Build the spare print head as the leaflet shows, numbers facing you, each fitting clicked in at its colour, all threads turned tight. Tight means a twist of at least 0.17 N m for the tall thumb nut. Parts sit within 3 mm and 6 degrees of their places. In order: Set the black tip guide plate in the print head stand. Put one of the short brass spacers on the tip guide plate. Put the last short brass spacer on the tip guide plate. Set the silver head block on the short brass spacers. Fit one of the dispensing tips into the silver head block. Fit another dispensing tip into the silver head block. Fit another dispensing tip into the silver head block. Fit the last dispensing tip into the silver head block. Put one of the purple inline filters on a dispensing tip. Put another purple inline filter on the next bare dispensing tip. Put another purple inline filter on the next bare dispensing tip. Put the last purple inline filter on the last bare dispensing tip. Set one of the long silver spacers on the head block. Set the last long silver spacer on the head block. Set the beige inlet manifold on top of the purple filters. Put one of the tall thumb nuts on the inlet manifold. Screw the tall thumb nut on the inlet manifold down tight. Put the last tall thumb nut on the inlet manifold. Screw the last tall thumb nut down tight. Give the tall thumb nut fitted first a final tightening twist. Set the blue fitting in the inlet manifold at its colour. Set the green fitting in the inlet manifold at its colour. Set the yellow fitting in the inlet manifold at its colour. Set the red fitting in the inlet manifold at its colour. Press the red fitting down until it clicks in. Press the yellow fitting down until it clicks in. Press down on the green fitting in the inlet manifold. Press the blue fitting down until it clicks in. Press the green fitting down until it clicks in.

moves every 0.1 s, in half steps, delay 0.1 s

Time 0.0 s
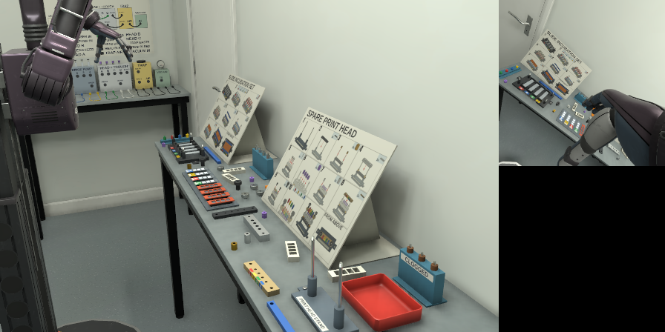C519 R391538633500600500596500530081t513490603i518589604m503590605r489590602l476588586e400474569

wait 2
Ri501500500r500491501l500498501
Rm501500500r500464495l502480506
Ri502500500m502500500r502446473l505455497
Rr502457456l506448473
Rr502480463l503468461
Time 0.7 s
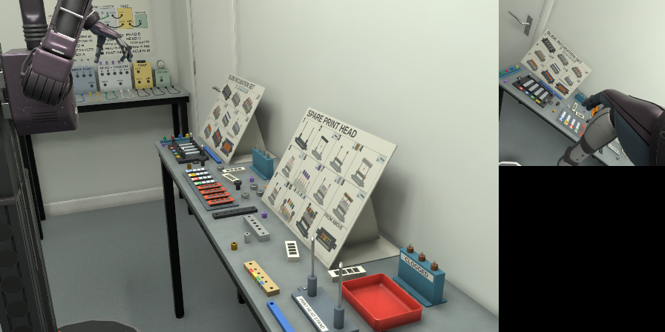C519 R391538633500600500596500530081t513490603i519589604m504590605r489553596l478566591e400474569

Rl502489470
Rl500500486
Rr500500495l501500495
Rr500501497l500501497 B501498499
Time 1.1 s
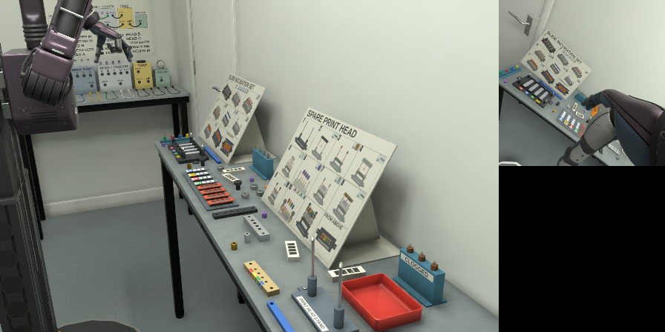C519 R391538633500600500596500530081t513489603i520589604m505590605r491533559l482532553e400474569

Rr500501497 B504491497
R500500500r500500499 B509482494
B513473491
B517464487
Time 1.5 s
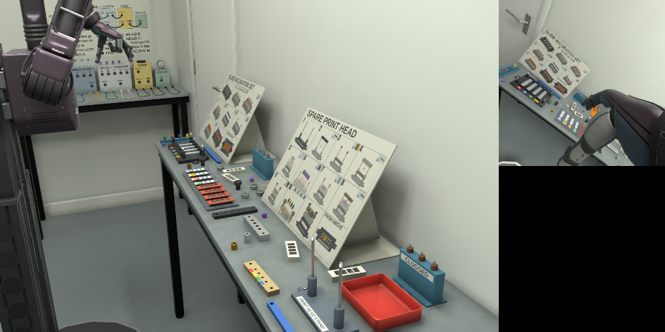C519 R393538630500600500596500529081t513489603i520589604m505590605r491534556l482533550e403474565

R507500493 B520457485
B523450483
B525446481
B527442480
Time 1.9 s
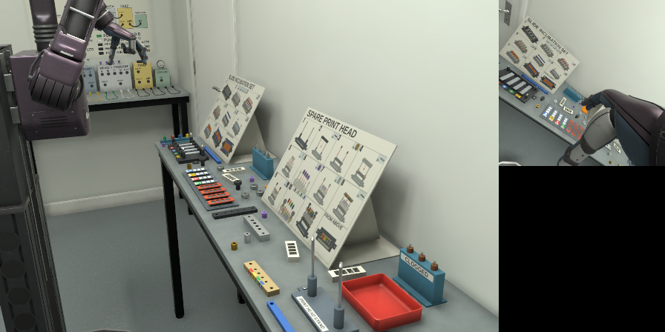C519 R409538613500600500597500525081t513489603i520589604m505590605r492534556l482533550e415474548

B528439479
B529437478
B529438478
B528439479
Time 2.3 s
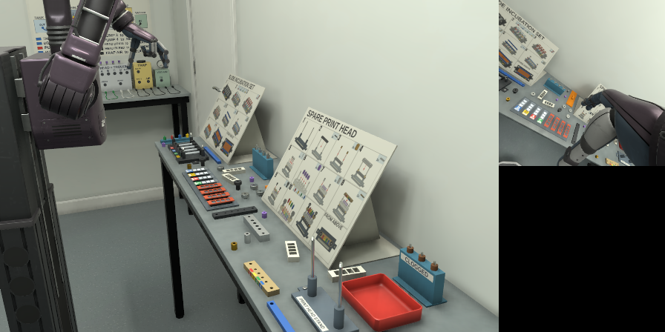C519 R429538587500600500598500518081t513489603i520589604m505590605r492534556l482533550e431474522

B527441480
B525445481
B523451483
B520457485
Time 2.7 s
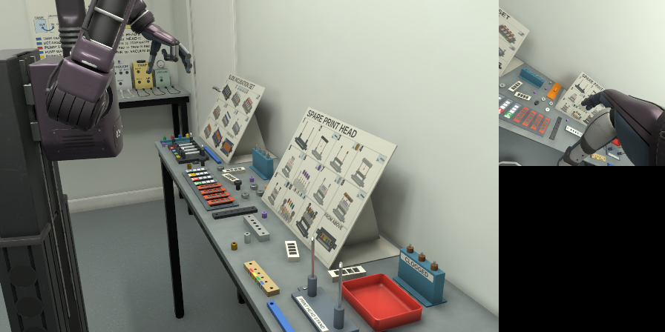C519 R448538560500600500599500512081t513489603i520589604m505590605r492534556l482533550e445474495

B517465488
B513473491
B509482494
B505490496
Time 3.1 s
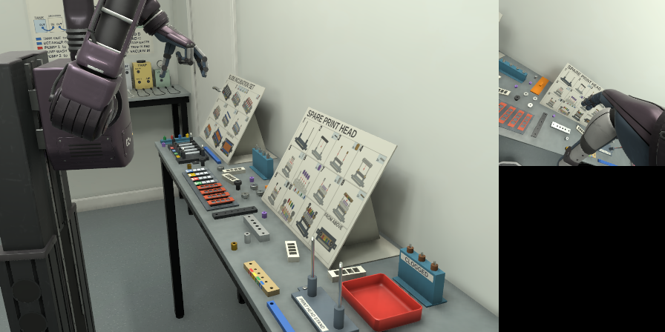C519 R458538543500600500600500509081t513489603i520589604m505590605r492534556l482533550e454474479

hold
hold
hold
hold
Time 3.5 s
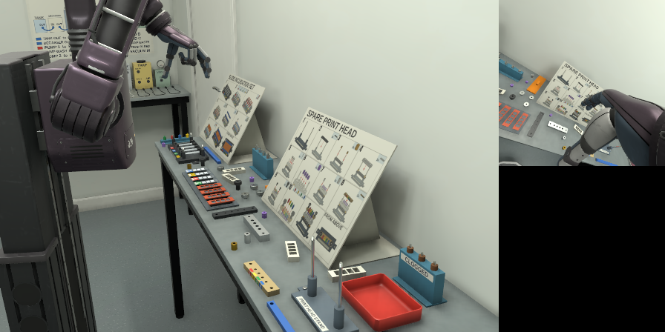C519 R460538541500600500600500508081t513489603i520589604m505590605r492534556l482533550e455474476

hold
hold
hold
hold
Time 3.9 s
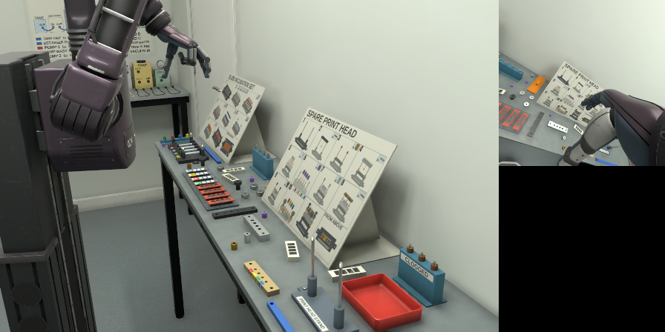C519 R460538540500600500600500508081t513489603i520589604m505590605r492534556l482533550e455474476

hold
R496504501501500504500
R487514504505502514500
R474524510510506532500e520510498
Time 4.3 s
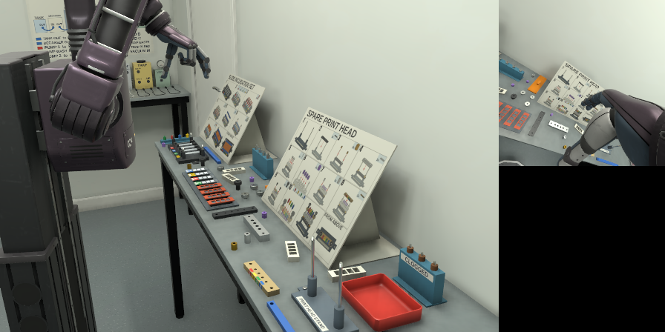C519 R459539540498600501600502508081t513489603i520589604m505590605r492534556l482533550e455474476

R458534517515512549500e527514497
R441536521521518565500e538522495
R425532528525526580500e551530494
R415518537527536595500e560538491
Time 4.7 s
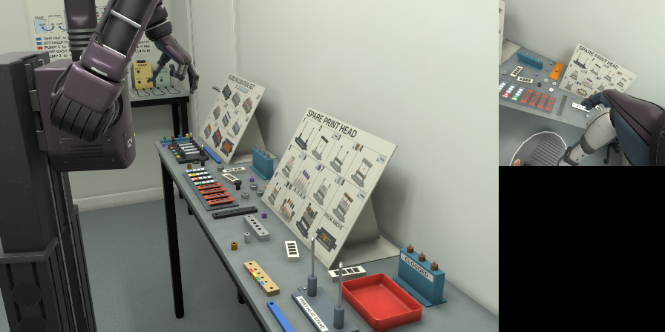C519 R449545544465593513594535501081t513489603i520589604m505590605r492534556l482533550e460477475

R410498547528546607500e567548490
R418472559529558620500e573558488
R439446570524572630500e574566486
R474426578515584638500e576576485
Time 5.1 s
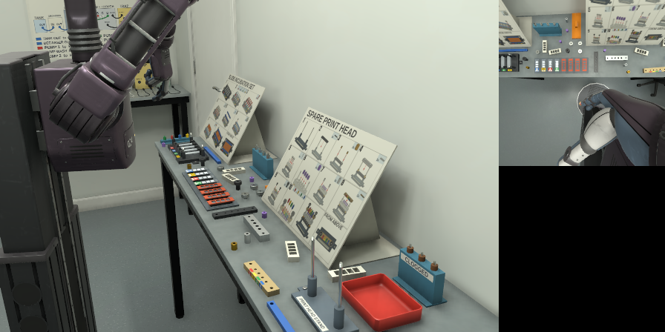C519 R431542554423544546544589489081t513489603i520589604m505590605r492534556l482533550e472485474

R518420584506594643500e573586485
R569430584495602648500e572596483
R617458577481606648500e565600482
R650502563469608647500e557606483
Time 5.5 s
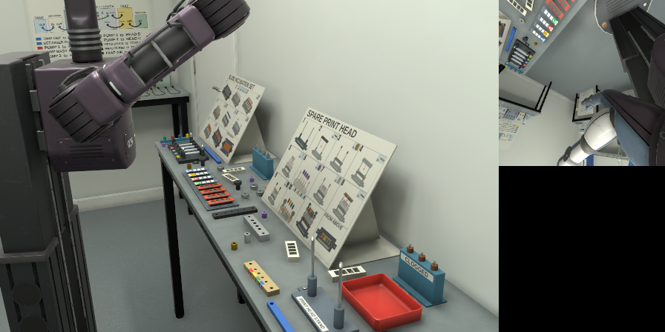C519 R437525571459480589446584494081t513489603i520589604m505590605r492534556l482533550e486501471

R665556544457608645500
R661610518444602641500
R636650489436594632500e532608482
R599676463431586623500e523604484
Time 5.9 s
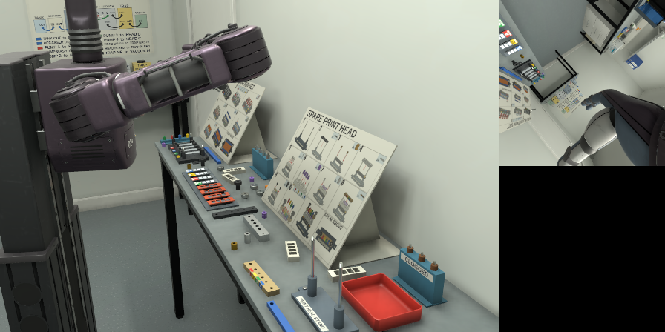C519 R474543578542520589409504542081t513489603i520589604m505590605r492534556l482533550e497525467

R558690442426576614500e516602485
R519682429425564601500
R485660421427550589500e503582489
R465634421432540576500e500576489
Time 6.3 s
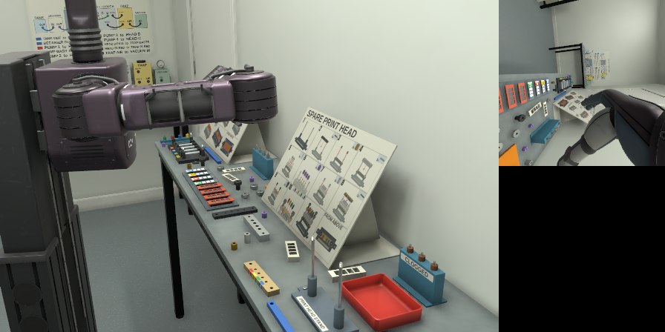C519 R481576566539579548441482579081t513489603i520589604m505590605r492534556l482533550e499539465

R457606426442530564500e498564489
R456580437451522550500e496544496
R461552452463514537500e496534496
R472532469475508523500e497520500
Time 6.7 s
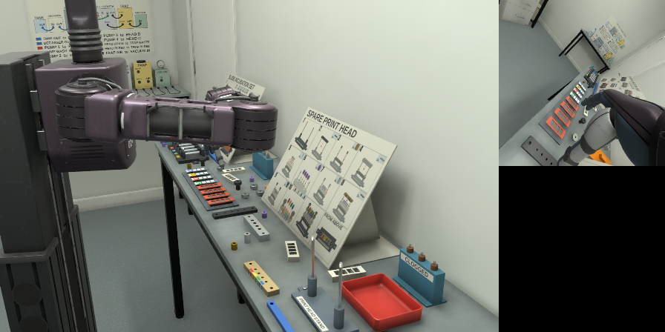C519 R472597550505600506464496593081t513489603i520589604m505590605r492534556l482533550e498553463

R484516485487504512500e499512499
hold
hold
hold
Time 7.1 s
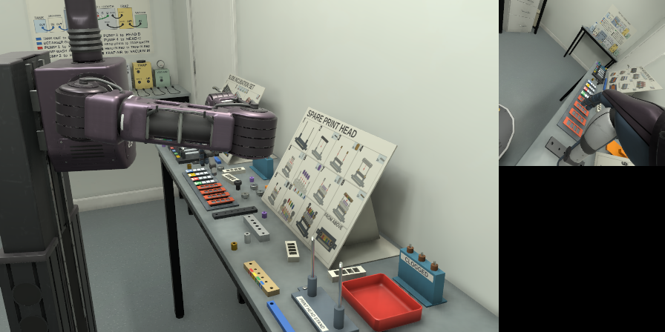C519 R470599547499600500466500594081t513489603i520589604m505590605r492534556l482533550e498555463

hold
hold
R498498504
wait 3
R508518503t500506501i500492501m500493500
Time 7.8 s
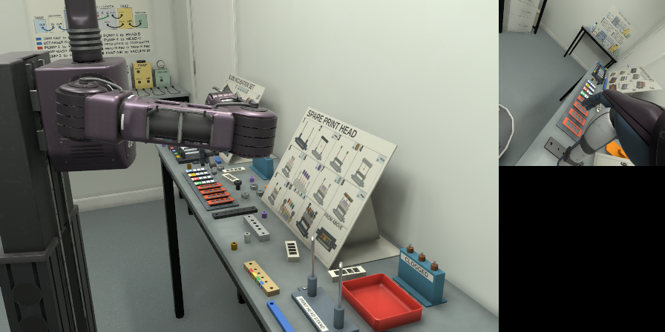C519 R470599548499600500466500594081t513489603i520589604m505590605r492534556l482533550e498554463

R520538507t500512501i500485501m500488500
R533560513t500513501m500488500
R542572516t500512500i500489500m500488500
R545580516500500497500t500512500i500490500m500488500
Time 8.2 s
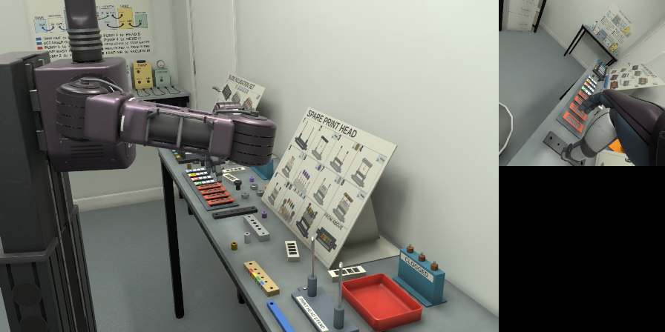C519 R474607549499600500466500594062t513502605i520575605m505578605r492534556l482533550e498558463

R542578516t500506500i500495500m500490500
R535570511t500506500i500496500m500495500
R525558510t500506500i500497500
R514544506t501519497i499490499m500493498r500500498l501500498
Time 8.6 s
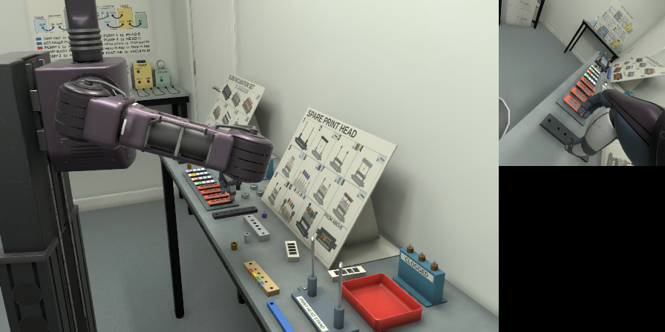C519 R482622552500600500465500594044t513511605i520567605m505567605r492534556l482533550e495567465

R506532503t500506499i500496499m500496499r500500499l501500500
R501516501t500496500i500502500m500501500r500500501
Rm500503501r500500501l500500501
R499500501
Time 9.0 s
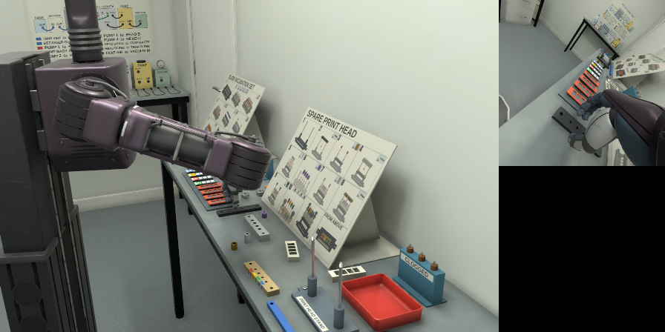C519 R484627552500600500465500594035t513517604i520564605m505565605r492534555l482533550e494571466

R499500501
hold
R504496507t500506500i500498500m500498500
R515490519500502500500t501519497i500491499m500492498r500500498l500500499
R523488531499504501500t500509499i500496499m500496499r500500499l500499500
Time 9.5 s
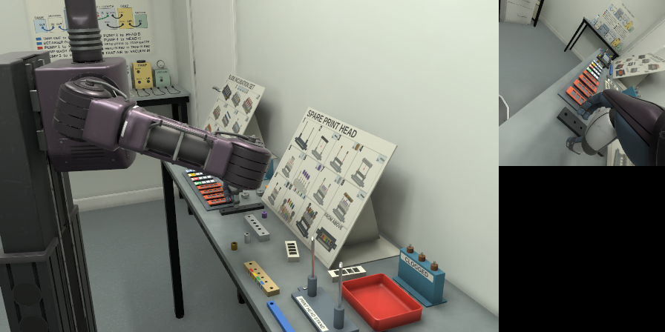C519 R484627553500600500466500594036t513516604i520565605m505565605r492534556l482533550e494571467

R525492534t502521494i499488498m500488497r500500498l500500498
R521500526t499491502i500503501m500502502r500500501l500500501
R512508516t499489502m500504502
R505512509i501506501e500500508
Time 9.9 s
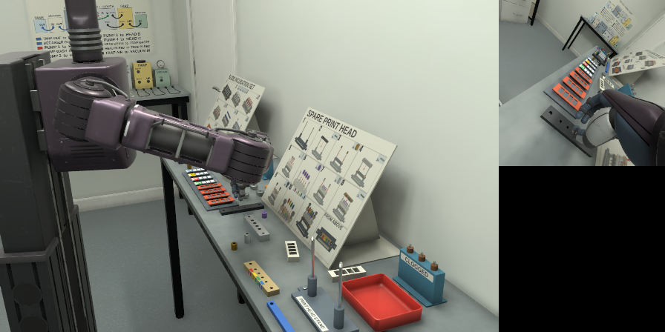C519 R489626558500600499467500594019t513527603i519558605m505558604r492534555l482533549e494570472

hold
hold
hold
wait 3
R497516500500502500500
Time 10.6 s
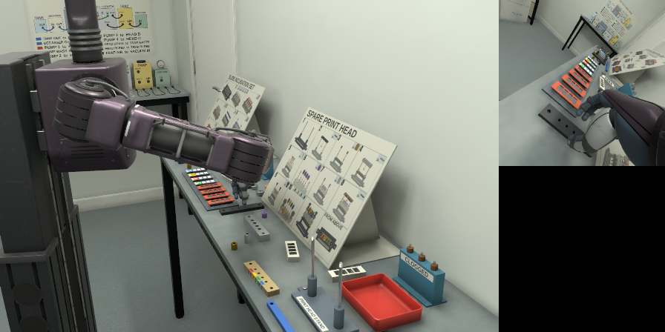C519 R490627559500600500467500594033t512516604i520562605m505562606r492534555l482533550e494570473

R497530500
R497536500
R499528501
R499518501
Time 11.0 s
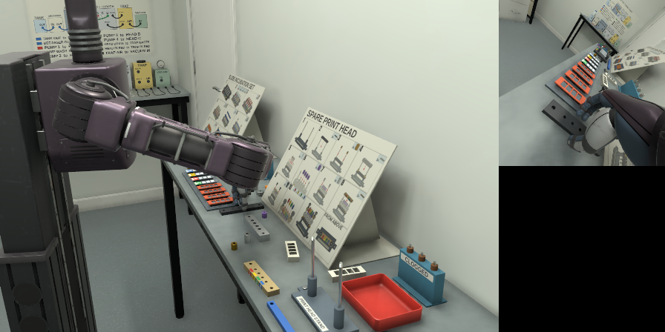C519 R489633559500600500468500595033t512516604i520562605m505562606r492534555l482533550e493573474

hold
hold
Rt500505500i500495500m500495500
hold
Rt500505500i500495500m500495500
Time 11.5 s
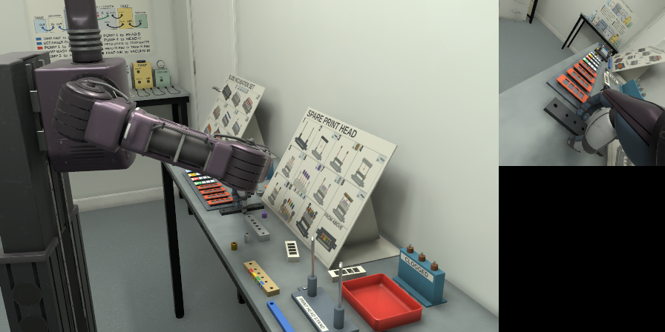C519 R489634559500600500468500595029t512518604i520560605m505560605r492534555l482533550e493574474

Rt500505500i500495500m500495500
Ri500495500m500495500
Rt500501500i500499500m500499500
Rt501510497i499496498m500497498r500500499l501500499
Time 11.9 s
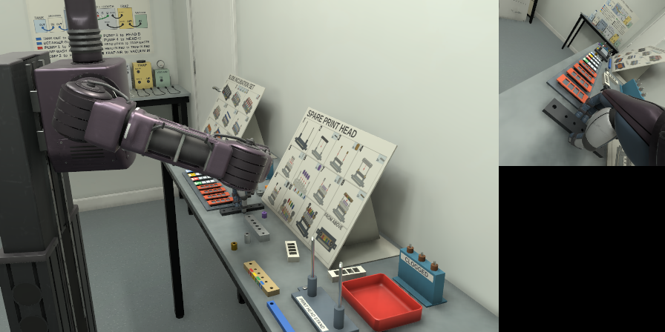C519 R489634559500600500468500595023t512520605i520556606m505556606r492534555l482533550e493574474

Rt502519494i498492497m500493496r500500497l501500498
R499498501t503525491i498489496m500489495
R497484500l501500498
R500464494501500499500t502523492i499488496m499489496r500500498l501500498
R508446476501506499500r500500498
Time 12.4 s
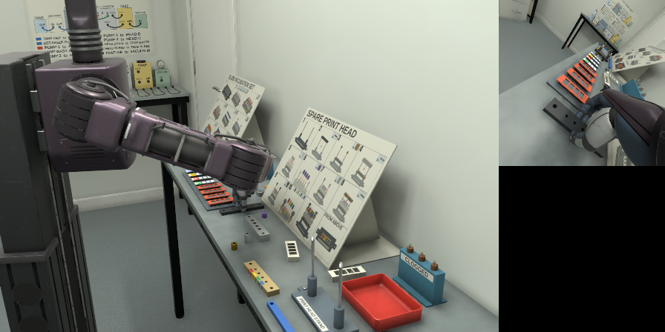C519 R489633559500600500468500595021t513522604i519555605m506556605r492534553l483533548e493574474

R513434455500512500500r500500498l500500498
R521430432500522500500
R526430413500530500500r500500498l500500498e508448406
R528436404500536500500
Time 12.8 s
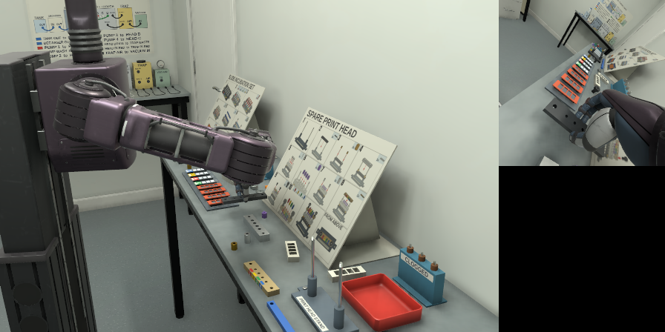C519 R492622551500600500475500597021t512522604i520555605m505556605r492533551l482533546e495567464

R528442401499538501500
R531448401499540501500i498489497r500501498l500501499
R531452404500540500500
R531456404500542500500
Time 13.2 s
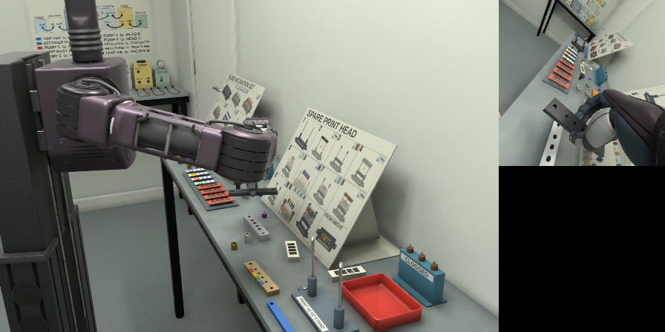C519 R498610532500600500500500600021t512522604i520555605m505555605r492533549l482533544e494559443

R528460406500542500500
R530464408499542501500
R530466408497542500500i499488496r500501499l500501499e454472426
R528468409500542500500e449474430
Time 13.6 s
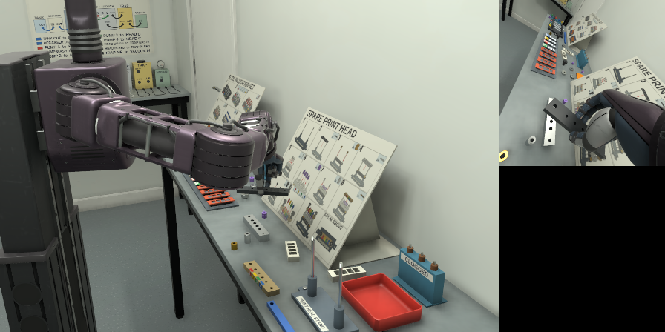C519 R505602511500600500532500595021t512522604i519556605m505556605r492534548l482534544e484553422

R528470409500542500500e445478431
R530474408500542500500e445480440
R531474407497542500500r499501500
R530476405499542501500
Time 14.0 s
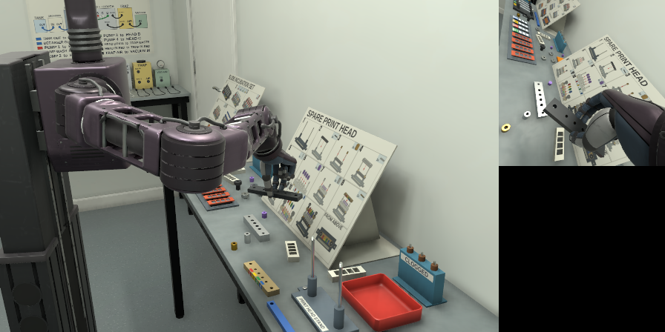C519 R511597495500600501554499584021t512522604i520555605m505556605r492535547l482535543e476550412

R531478404500542500500
R534480398500542500500
R534484395499540499500
R534488393497540500500
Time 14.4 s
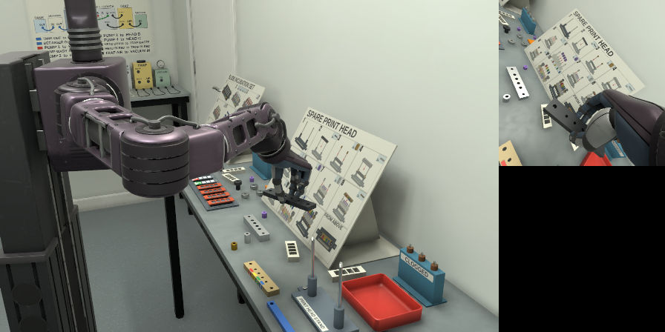C519 R517592476500600501576499565021t512522604i520555605m505556605r491536547l482535543e465547403

R535494390497540500500
R534500393500534500500
R533506402500528500500
R526516419500522500500
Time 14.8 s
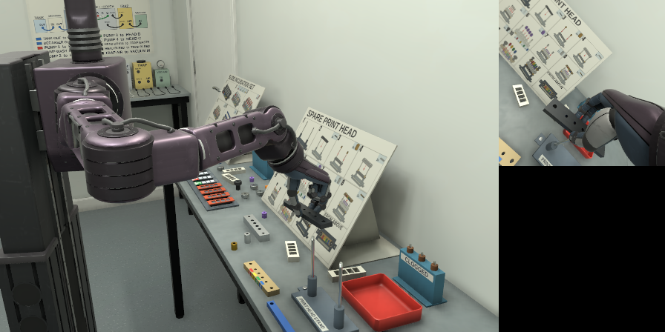C519 R524591454500600500590500544021t512522604i520555605m505556605r491536547l482535543e455546397

R518524437499516499500
R513526461499508499500
R505524479
R502516493
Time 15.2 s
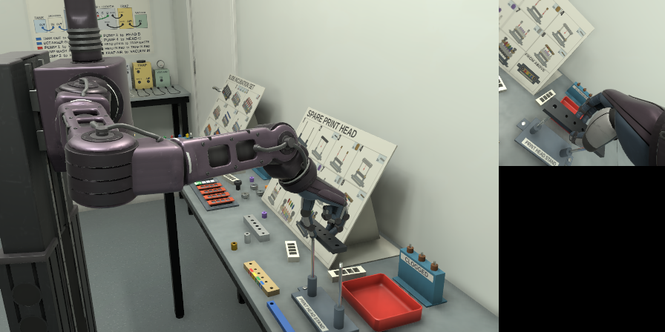C519 R529595441500600500594499533021t512522604i520555605m505556605r491536547l482535543e451547395

hold
hold
hold
R503500506
R507504507500502500500
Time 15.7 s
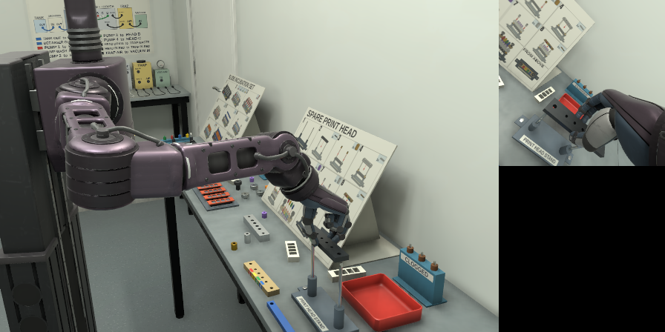C519 R529597439500600500594500533021t512522604i520555605m505556605r491536547l482535543e451547395

R507508507
R504514504
R500516503
R497516503
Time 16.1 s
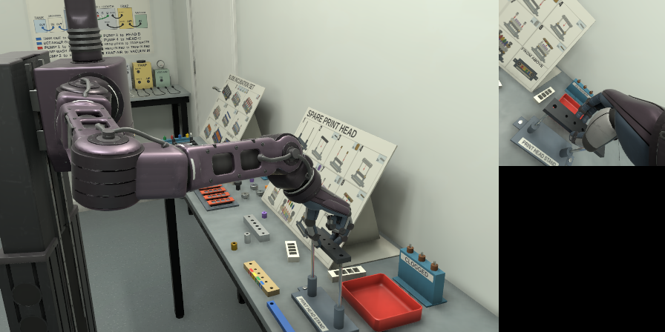C519 R531599440500600500595500532021t512522604i520555605m505556605r491536547l482535543e453548396

R497516503
R497516503
R499512501
hold
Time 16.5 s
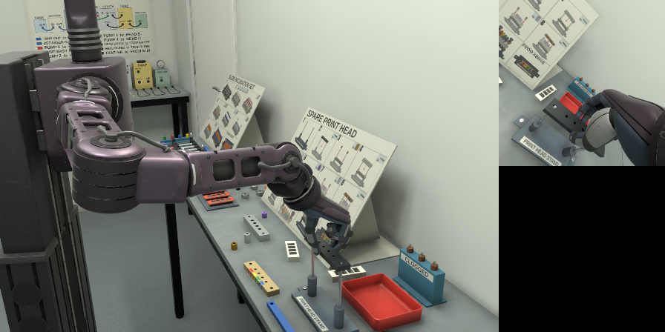C519 R530603440500600500595500532021t512522604i520555605m505556605r491536547l482535543e453549396

hold
hold
R500504503501500499500
R500510503
R499526501
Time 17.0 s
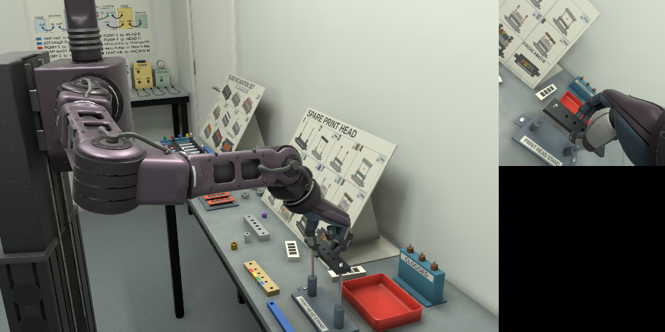C519 R531604440501600501595499532021t512522604i520555605m505556605r491536547l482535543e453549396

R499538501e504504502
R499550501
R500552503
R499552501
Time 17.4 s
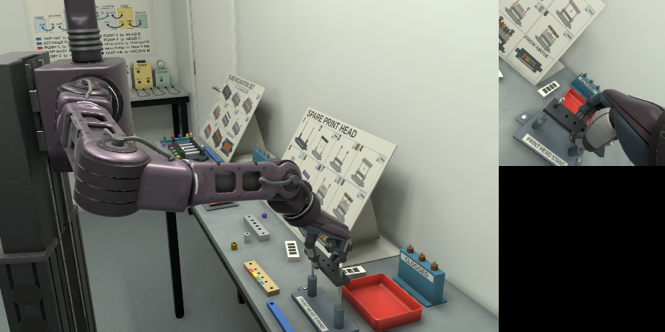C519 R531610440501600501595499532021t512522604i520555605m505556605r491536547l482535543e454550397

R499548501
R499536501
R500524503
R500512503
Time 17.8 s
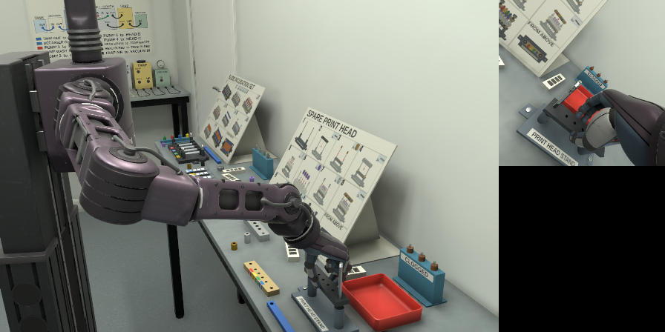C519 R531620440501600501595499533021t512522604i520555605m505556605r491536547l482535543e455554398

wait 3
R499500501t501512497i499494498m500495498
Rt501500500i500500501m500499500
Rt500498500i500502500m500502500
Rt500496500i500504500m500504500
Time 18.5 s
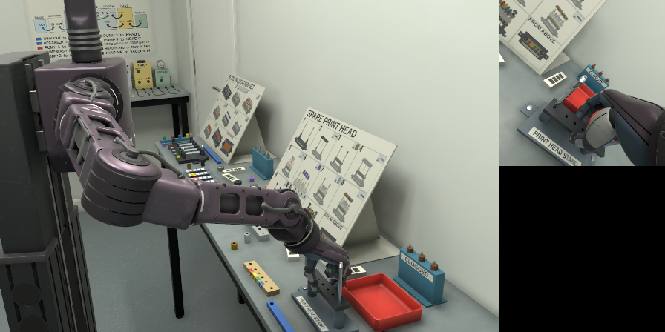C519 R531622440501600501595499532023t512521604i520556606m505556605r491536547l482535543e456554398

Rt500494500i500507500m500507500r500500501l500500501
Ri500506500r500499504l500499503
Rt500497500r500499503
Rm500501500r500499505l501498504
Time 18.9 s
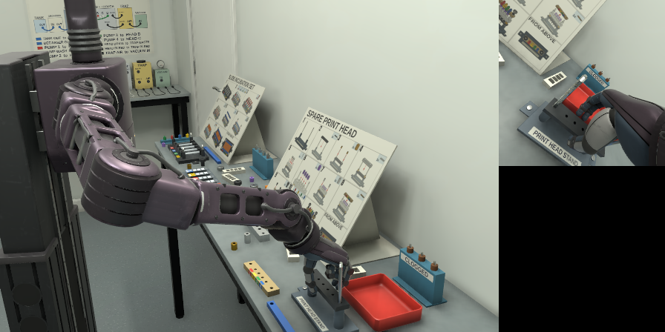C519 R531622440501600501595499532035t512515604i520563605m505563605r491535550l482534545e456554398

Rr500499504l500500503
Rr500499504
Rt500501500r500500502l500500501
Rr500500502l501500501
R498488504r500500501
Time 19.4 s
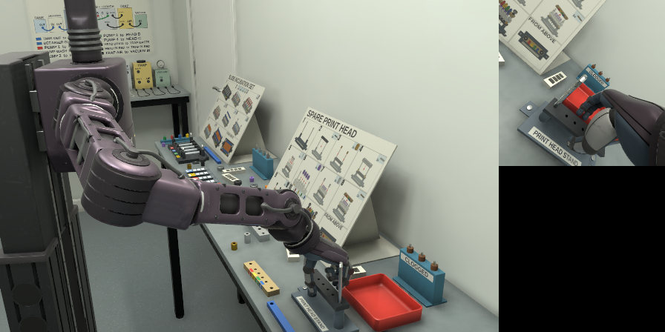C519 R531622440501600501595499532036t512515604i520563605m505563605r491534555l481534548e456554398

R498470504
R499446501l500499501
R499424501
R499410501
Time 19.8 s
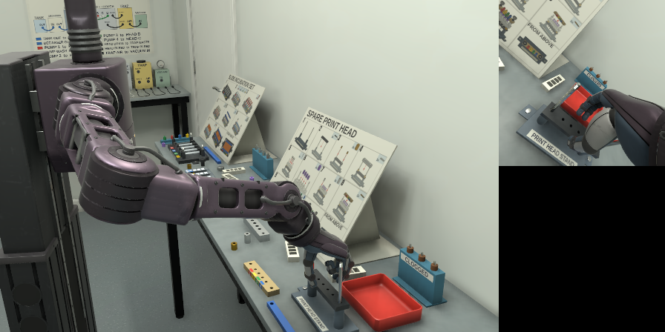C519 R531617440501600501595499532035t512516604i520563605m505563605r491534555l482533549e455553397

R499408501
R498420504500498500500
R498436510
R496452517500494500500
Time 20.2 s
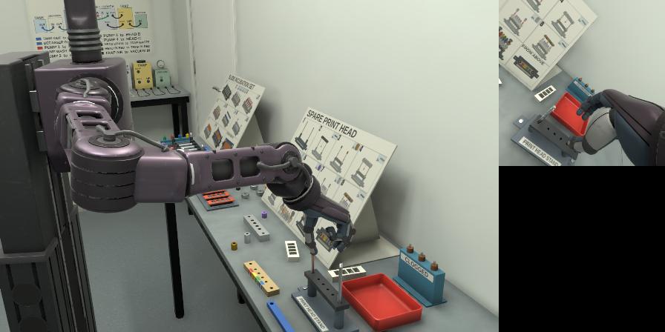C519 R530599441501600501594499533035t512516604i520563605m505563605r491534556l482533550e452548396

R493464525500486500500
R491474538500474500500
R489480548499466499500e517490506
R488484552499460499500
